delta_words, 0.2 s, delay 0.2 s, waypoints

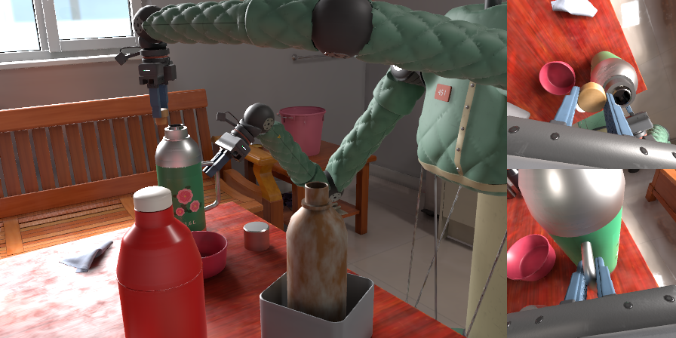R -139 406 1317, -70 62 -36, -45 0 89, 13. L -241 214 1220, 0 100 0, 21 0 98, 37. Base. Camera 573, -1 29 96, 100 4 0

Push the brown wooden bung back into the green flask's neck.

R right 0 tipaway 0 close 13 L right 25 away 60 cw 2 close 37 B500500500
